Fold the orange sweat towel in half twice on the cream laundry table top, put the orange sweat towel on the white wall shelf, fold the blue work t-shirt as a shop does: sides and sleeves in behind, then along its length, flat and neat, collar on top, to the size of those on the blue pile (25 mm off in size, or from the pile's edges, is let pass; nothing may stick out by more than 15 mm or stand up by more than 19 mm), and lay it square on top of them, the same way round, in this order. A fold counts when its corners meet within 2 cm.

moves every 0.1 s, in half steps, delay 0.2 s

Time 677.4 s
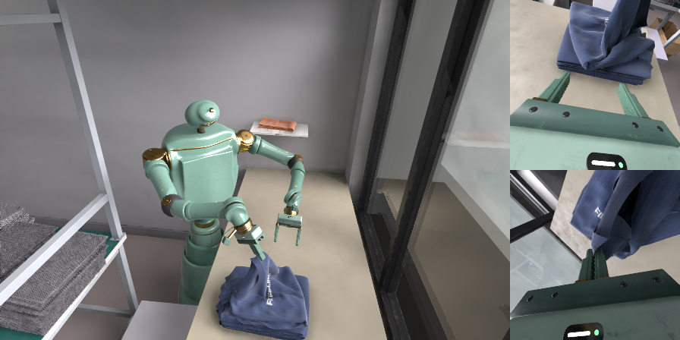C528 R510709461546586477436550559003e420678503 L538737514480557421403500524088e559691628

L500500500
hold
hold
R498500502 L496488501499500496500
R497500505500498500500 L492476499499502494494
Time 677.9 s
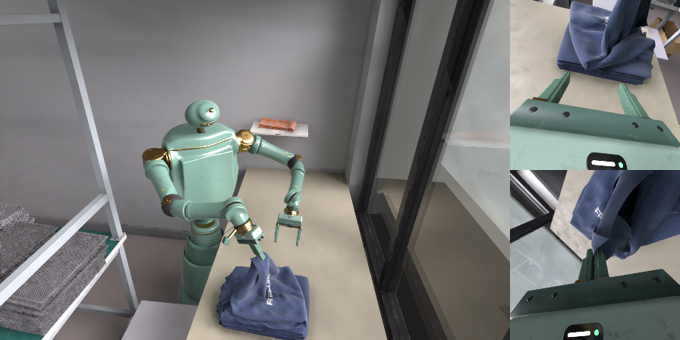C528 R510710461546586477436550559003e420678503 L538738514480558421403500524088e559691628

R495502507500496500500 L488464498499504490500
R495502509500494500500 L483456496498508486494
R494504511500494500500 L479450493498508484500
R492504511500492500500 L474446490497508482494
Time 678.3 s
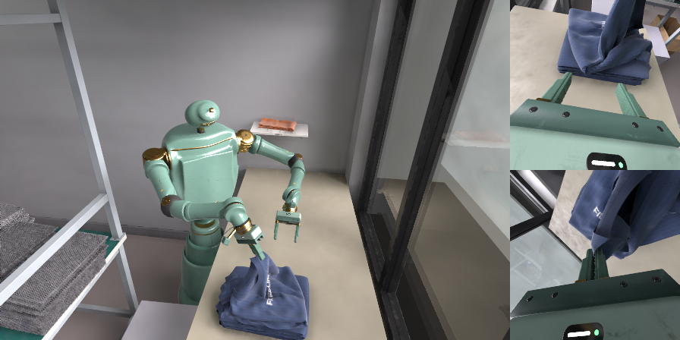C528 R509710462546586478435550557003e419679502 L536731513482558421404507527076e560689628

R492504513500492500500 L470444488499510482500
R492504513500492498500 L468446487499510482494
R492506513500492498500 L467450485497510482500
R492506513500492500500 L467454483495510480494
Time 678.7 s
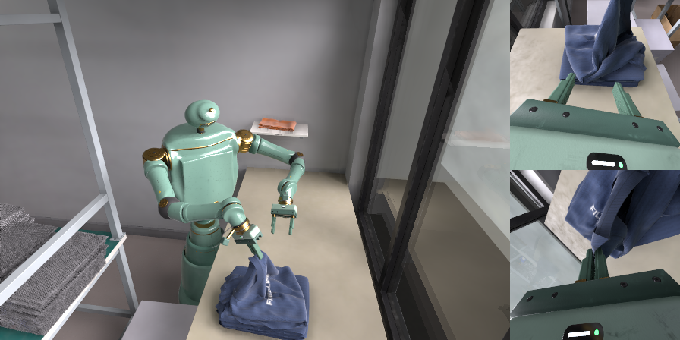C528 R508711464548586480432550553003e416681501 L530719511485559421408520533064e560685623

R492506513500492500500 L465456479495510480500
R492506513500492500500 L460458475495512480494
R492504513500492500500 L457460472493512483500
R492504513500492500500 L457462470493510483495
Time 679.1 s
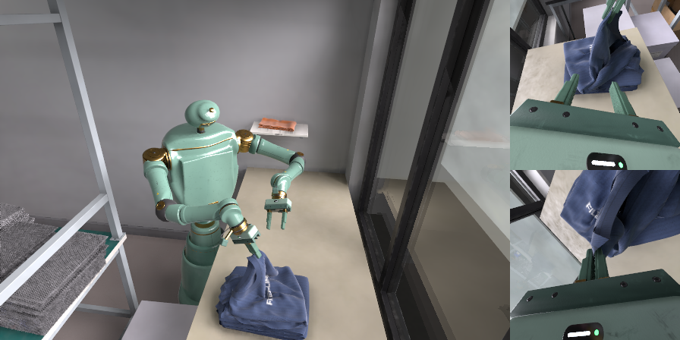C528 R506713467549586483429550549003e413683501 L522709506487559420415535539052e560683616

R492504513500494500500 L461468469493508483500
R494504511500494500500 L464474473494508485500
R495504509500494500500 L473480478496506488500
R497502507 L480488485497504492500
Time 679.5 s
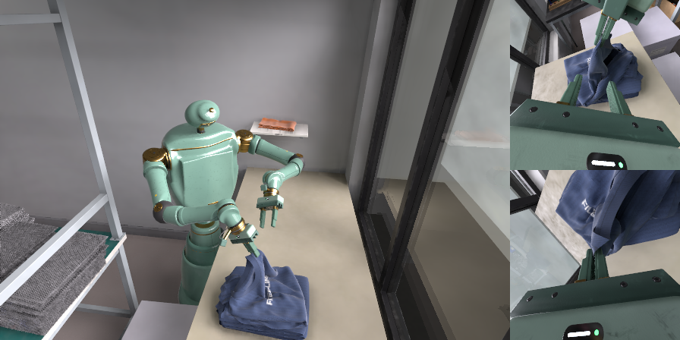C528 R505714470550586486426550545003e411685500 L514703499488556418423547543047e557681606

L489494494
R498498502 L498496500500502500497
L500498502
L500500500500500500500
